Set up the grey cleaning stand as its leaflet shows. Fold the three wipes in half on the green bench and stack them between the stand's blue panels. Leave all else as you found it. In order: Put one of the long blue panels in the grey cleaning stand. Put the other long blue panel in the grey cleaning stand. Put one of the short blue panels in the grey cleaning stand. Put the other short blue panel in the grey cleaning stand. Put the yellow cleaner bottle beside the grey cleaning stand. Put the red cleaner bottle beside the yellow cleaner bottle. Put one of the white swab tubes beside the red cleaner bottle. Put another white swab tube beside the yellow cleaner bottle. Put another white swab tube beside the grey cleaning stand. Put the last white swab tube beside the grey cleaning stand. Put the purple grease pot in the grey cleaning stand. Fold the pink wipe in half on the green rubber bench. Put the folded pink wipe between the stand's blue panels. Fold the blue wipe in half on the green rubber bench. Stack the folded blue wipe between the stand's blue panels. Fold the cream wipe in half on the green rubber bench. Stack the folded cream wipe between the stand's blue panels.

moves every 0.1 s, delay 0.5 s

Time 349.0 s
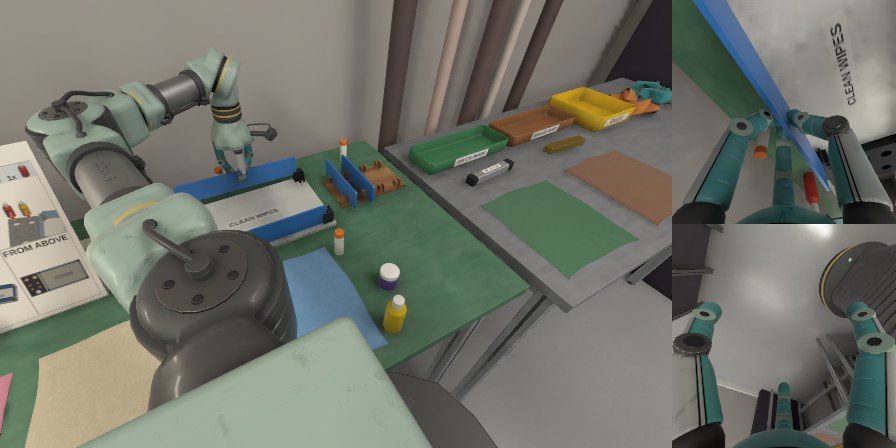C545 R617571139500600500453500588142t500418647i571541647m429541647e614527206 L442616407496600499548501412000t500511646i506497645m496497646e414556343 E562545

hold
hold
hold
hold
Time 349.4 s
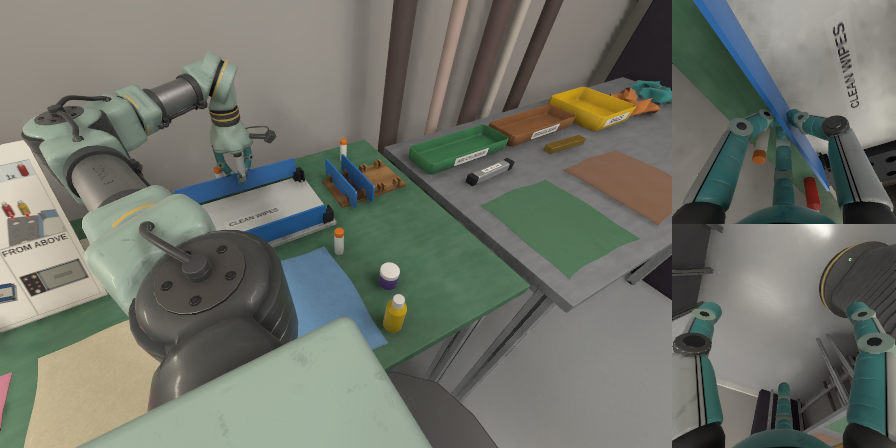C545 R617570139500600500453500589142t500418647i571541647m429541647e614526206 L442617407498600500548501413000t500511646i506497645m496497646e414557342 E562545

L499500499
L499501498
L499503498
L499503498
L499504499
L499503499
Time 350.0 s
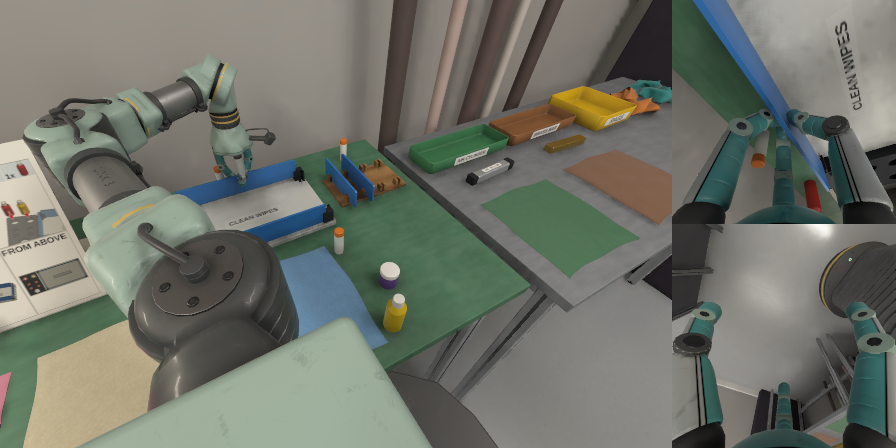C545 R617570139500600500453500588142t500418647i571541647m429541647e614526206 L441618407498600500548501413000t500511646i506497645m496497646e414557342 E562545

L499503499
L499503498
hold
hold
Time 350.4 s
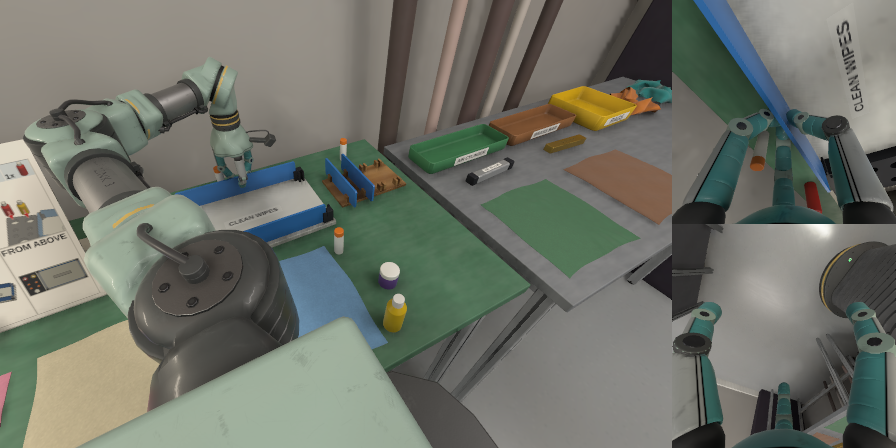C545 R617570139500600500453500588142t500418647i571541647m429541647e614526206 L441619407498600500548501412000t500511646i506497645m496497646e413558342 E562545

L499501499
hold
hold
L499500499t500485492i482510487m519512486
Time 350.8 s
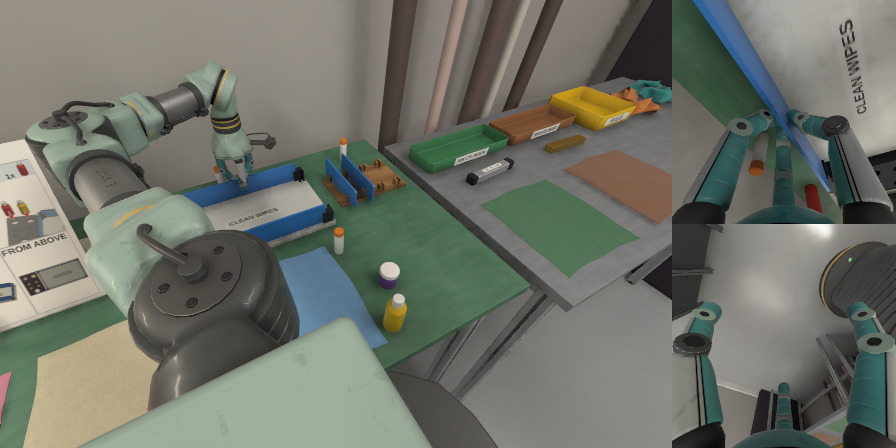C545 R617570139500600500453500588142t500418647i571541647m429541647e614526206 L441621407498600500548501413000t500511646i506497645m496497646e414558342 E562545

L499499499t500499500i499500500m501500500
L499498499t500501500i501499500m499499500
Lt500502500i502499500m498499500
Lt500503499i502499499m497499499
L500499498t500508499i507496499m490495499
Lt500517500i513492501m484492500
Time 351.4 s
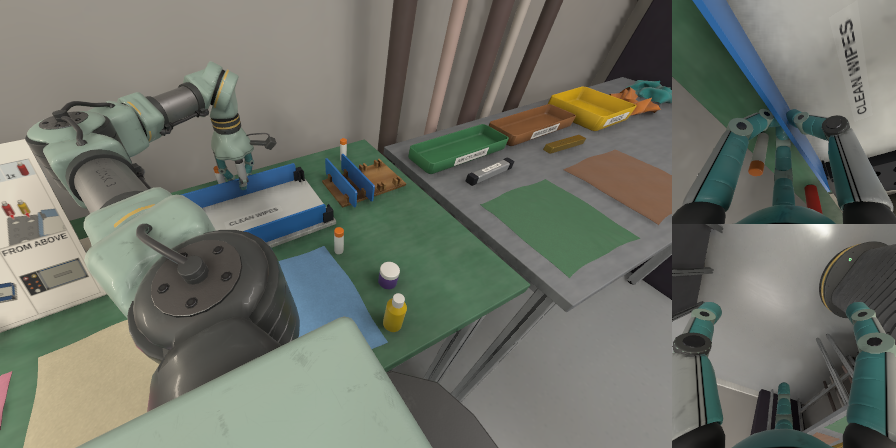C545 R617570139500600500453500589142t500418647i571541647m429541647e614526206 L441621407498600500548501413000t500512646i506496646m496496647e414558343 E562545

Lt500512501i513493501
Lt500504501
Lm496498500
hold
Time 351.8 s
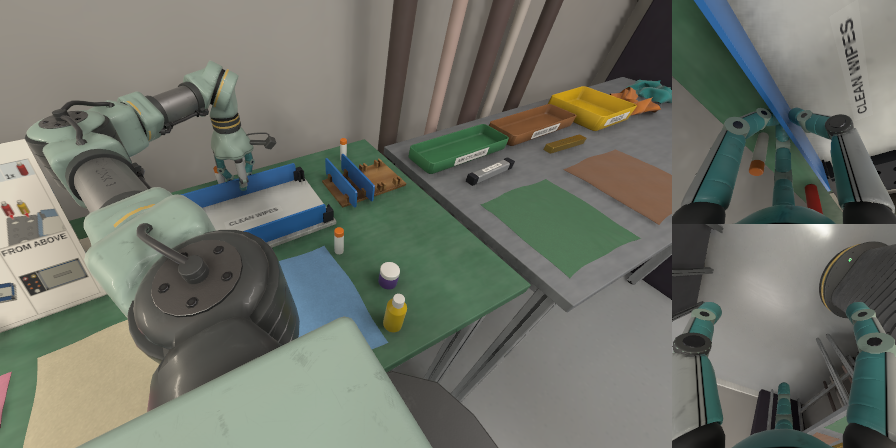C545 R617570139500600500453500588142t500418647i571541647m429541647e614526206 L441621407498600500548501413010t500517646i510494645m492494646e414558342 E562545

L500493499
L500485499
L500475499
L500467498e501491502
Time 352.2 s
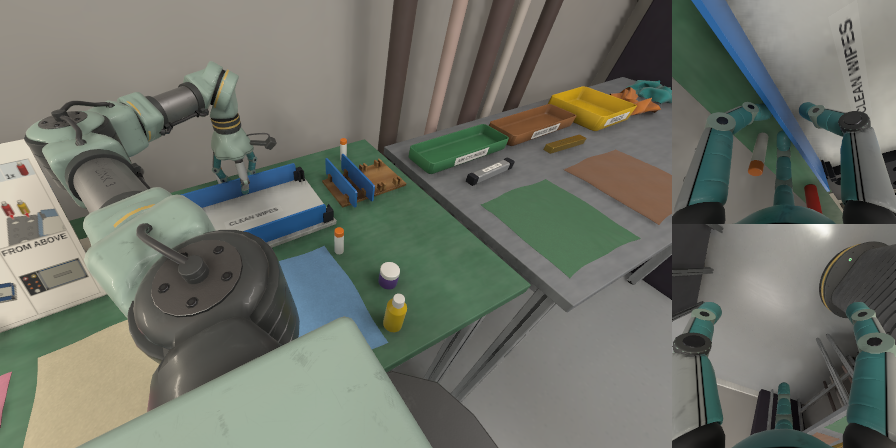C545 R617570139500600500453500588142t500418647i571541647m429541647e614526206 L441621407498600500548501413036t500527647i522487646m478487647e414558342 E562545

L504467499500496500500
L511472501500489499500
L522479503500483499500
L532485504500480499500
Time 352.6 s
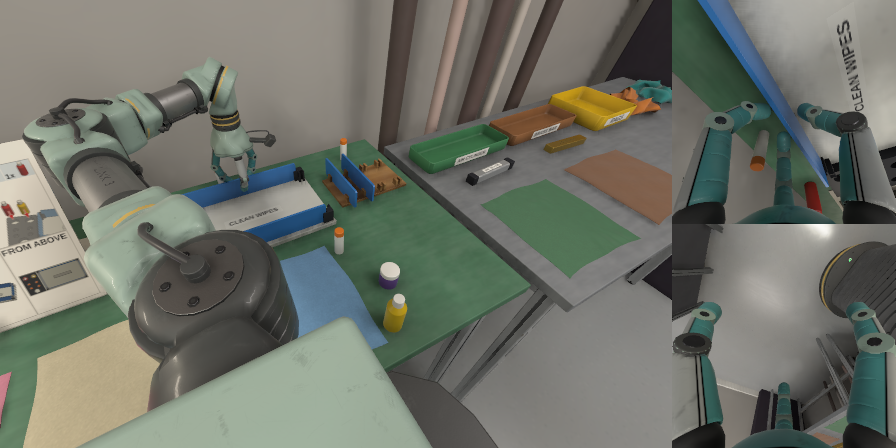C545 R617570139500600500453500588142t500418647i571541647m429541647e614526206 L442617407498600500548501413036t500526647i523487646m478486647e414556342 E562545

L539489505500480499500
L539493504501479499500
L537496504501479499500e519505517
L536498503500479499500e520505517
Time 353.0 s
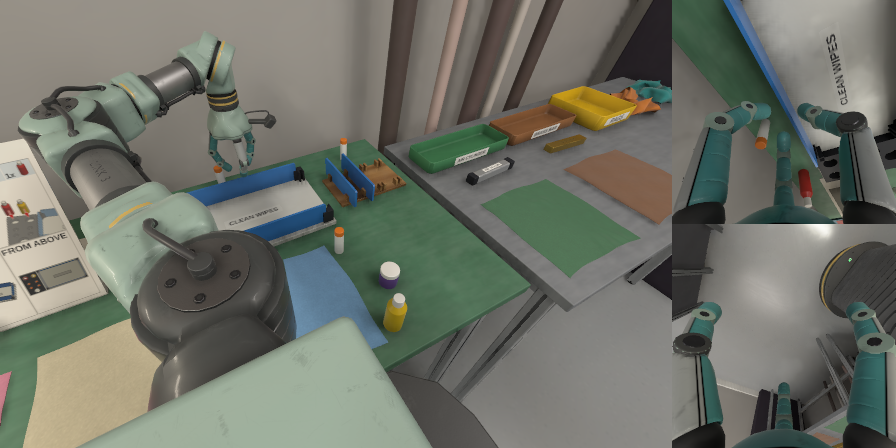C545 R617570139500600500453500589142t500418647i571541647m429541647e614526206 L445607407499600500558501418036t500526647i523487646m477486647e415554344 E562545

L535498503500479499500e521504517
L535498503500479500500e522501516
L536498503500479500500
L537499502500479500500
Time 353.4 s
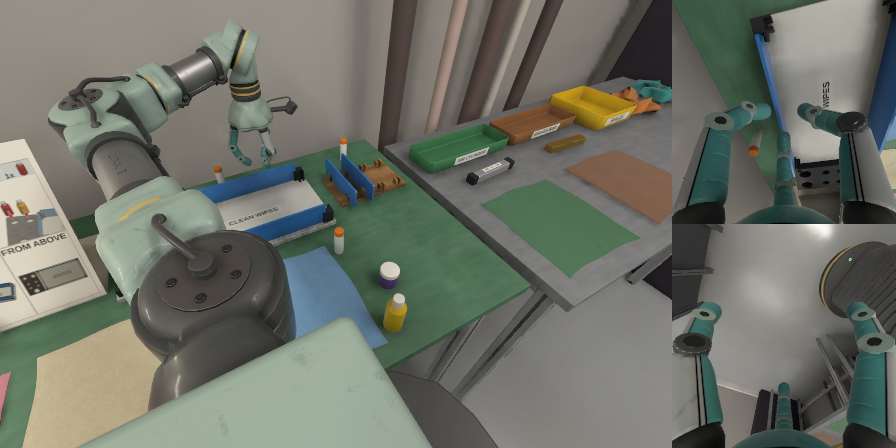C545 R617570139500600500453500588142t500418647i571541647m429541647e614526206 L459604409500600500576501436036t500526647i523487646m477486647e421554350 E562545

L537499502500479500500
L536499502501479500500
L535499503501479500500
L535499503501479500500
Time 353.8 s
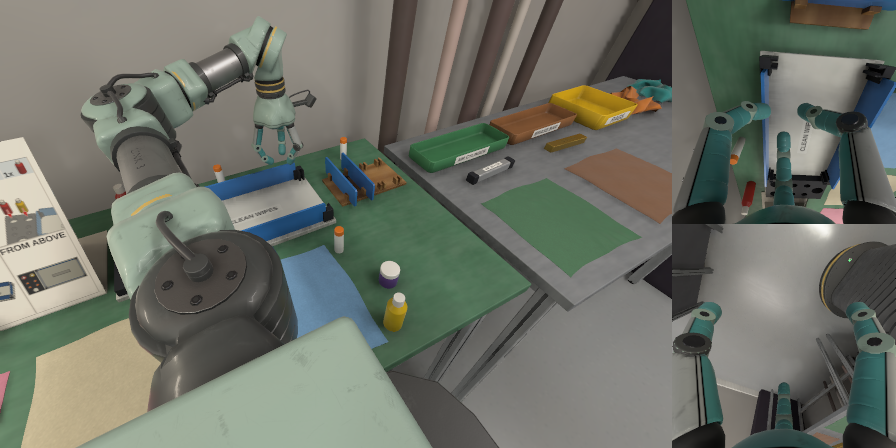C545 R617569139500600500453500589142t500418647i571541647m429541647e614525206 L472603411500600500590500457036t500526647i523487646m477486647e429554355 E562545

L534499502500479500500
L534499502500480499500e527496512
L532499502500480499500e528495511
L531500503500479500500e528495510
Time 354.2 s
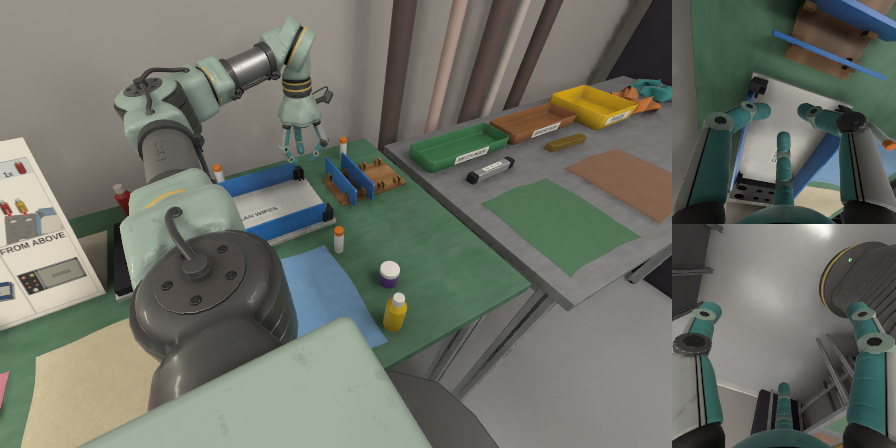C545 R617569139500600500453500588142t500418647i571541647m429541647e614525206 L485604412500600500598500482036t500526647i523487646m477486647e437554360 E562545

L529501503500479500500e527497508
L528500503501479500500e526499507
L526501503501480500500e526499507
L524502504501481500500e525499506
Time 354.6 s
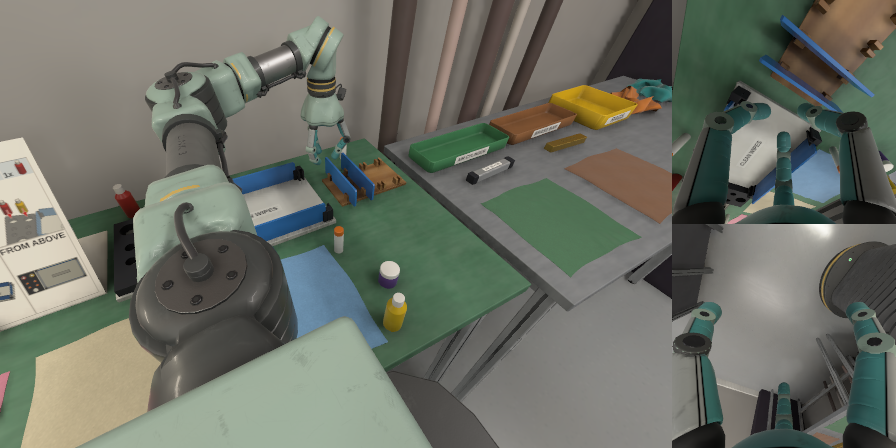C545 R617570139500600500453500588142t500418647i571541647m429541647e614526206 L497605413500600500600500508036t500526647i523487646m477486647e446553364 E562545

L520510504500484500500
L516521503500489499500
L510530502500494500500
L505532500
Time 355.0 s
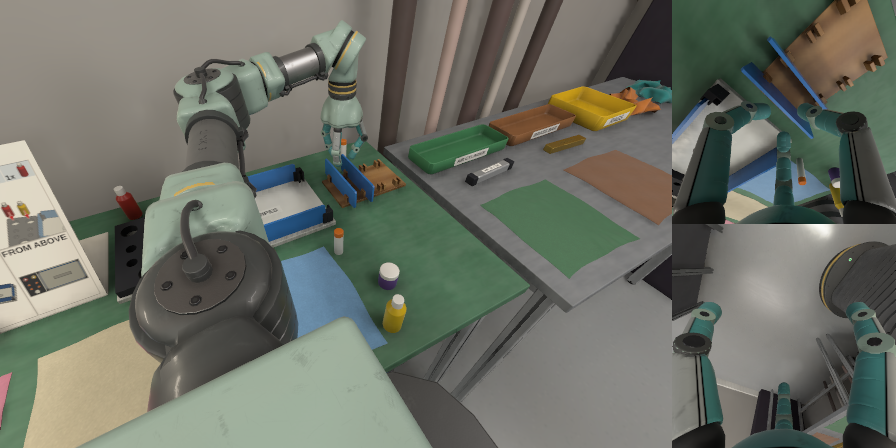C545 R617570138500600500453500589142t500418647i571541647m429541647e614526206 L508606415500600500593500536036t500526647i523487646m477486647e455553367 E562545

L501526499501499500500
L500518498
L499510498
hold
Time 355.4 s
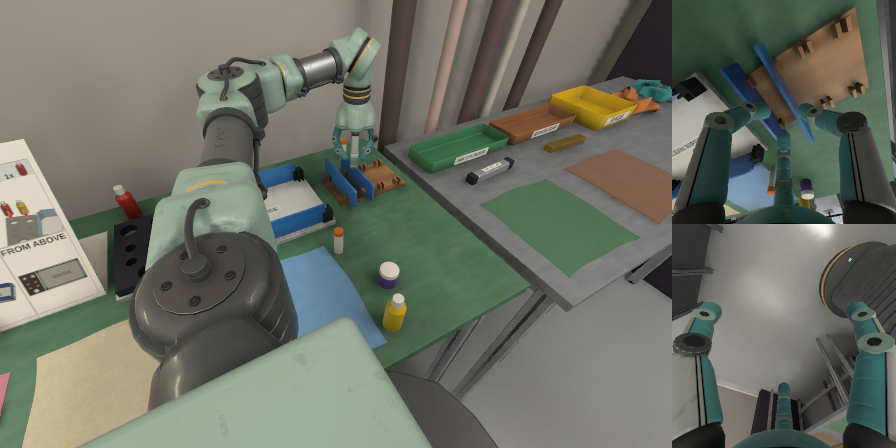C545 R617570139500600500453500588142t500418647i571541647m429541647e614526206 L514612416500600500588500548036t500526647i523487646m477486647e461554369 E562545

hold
L500498499
hold
hold
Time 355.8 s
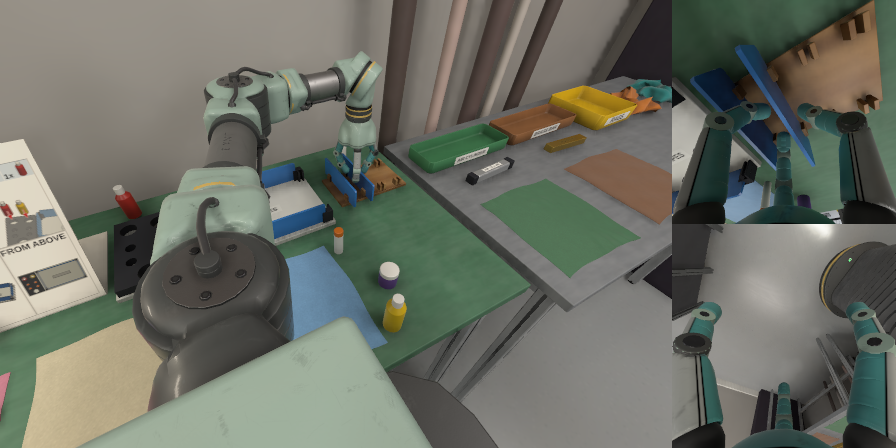C545 R617570138500600500453500588142t500418647i571541647m429541647e614526206 L514621416500600500587500549036t500526647i523487646m477486647e462556369 E562545

hold
hold
L500498498
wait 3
Lt500495500i497502500m504503500
Li496502500
L500498499t500495500m504503500
Lt500495500i496502500m505503500
Lt500495500i496502500m505503500
Lt500495500i496502500m505503500
